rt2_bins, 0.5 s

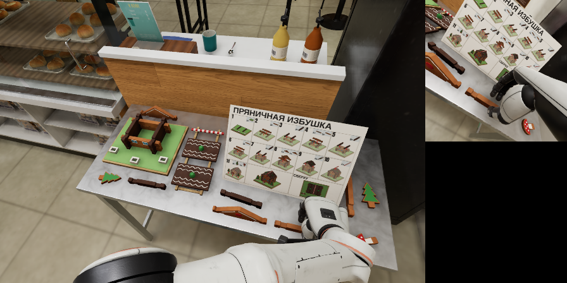R 322 -510 57, 0 1 -100, 96 -29 0, 26, tips 21 43 177, 34 90 178, 9 90 178, -14 57 93, -30 56 84. Base. Camera 96 -279 837, 60 5 -80, -3 -100 -9

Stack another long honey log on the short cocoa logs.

0 130 128 125 128 128 128 207 128 128 128 128 128 128 128 128 128 128 128 128 128 128 128 128 128 128
